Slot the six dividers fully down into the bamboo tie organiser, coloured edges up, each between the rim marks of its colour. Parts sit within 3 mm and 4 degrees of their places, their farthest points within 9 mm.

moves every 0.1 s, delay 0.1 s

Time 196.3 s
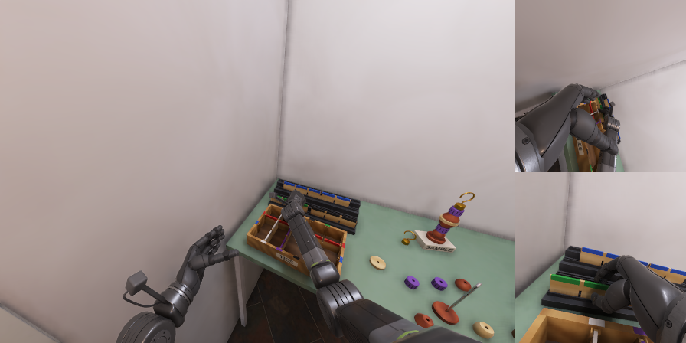C530 R543644421490580559560457568021t515529624i524564625m507564625r490540566l479539560e552625299 L479598326584487552548473416096t515512623i521394624m504394625r487393622l472396602e446641215

hold
Rt500503501i500496500m500495500
hold
Rt500504500i500495500m500495500
Rt500505500i499495500m500495500
Rt499505500i499495500m500495500
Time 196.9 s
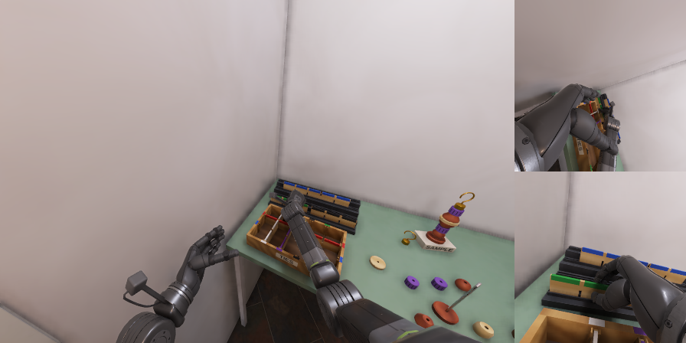C530 R543644421490580559560457568013t516532625i524560625m507560625r490540566l479539560e551625299 L479598326584487552548473416096t515512623i521394624m504394625r487393622l472396602e446641215

Rt499505500i500495500m500494500
Rt500505500i500495500m500494500
Rt500501500i500495500m500499500
Rt501507498i499498499m499496498
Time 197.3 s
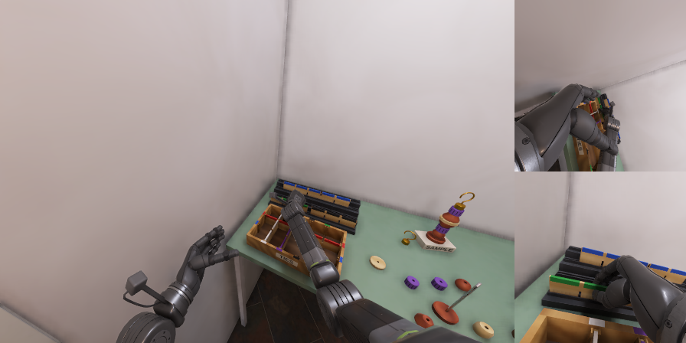C530 R543643421490580559560457568004t515536625i524555626m507554626r490540566l479539560e551625299 L479598326584487552548473416096t515512623i521394624m504394625r487393622l472396602e446641215

Rt502519493i498494497m499492495r500501498l500501498
Rt503529487i497489494m499487492r500500497l501500497
Rt504529486i497487494m499486492r500500497l501500497
Rt504529486i497487494m498485491r500500497l501500497
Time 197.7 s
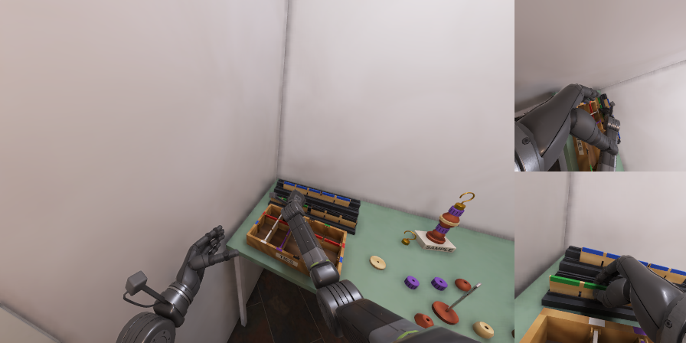C530 R543644421490580559560458568000t515538624i523553625m507554625r490540564l479539558e552625299 L479598326584487552548473416096t515512623i521394624m504394625r487393622l472396602e446641215

R500499500t503528487m496485492r500500497
Rr500500497l500500498
Rr500500497l500500498
R500500499
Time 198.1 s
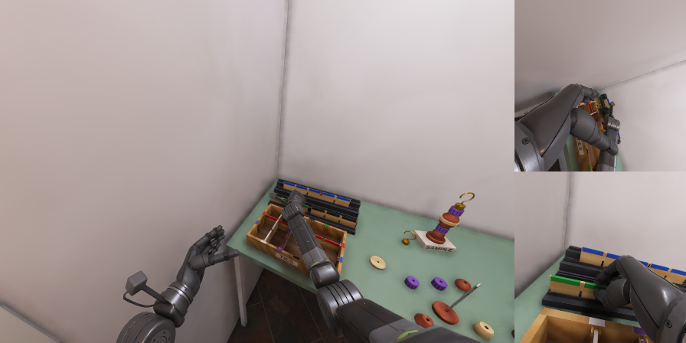C530 R543644421490580559559458568000t514539624i522553625m506554626r490540560l479539555e552625299 L479598326584487552548473416096t515512623i521394624m504394625r487393622l472396602e446641215

Rr500501498l500501498
R500496500
R499487500
R499472500r500501498l500501499
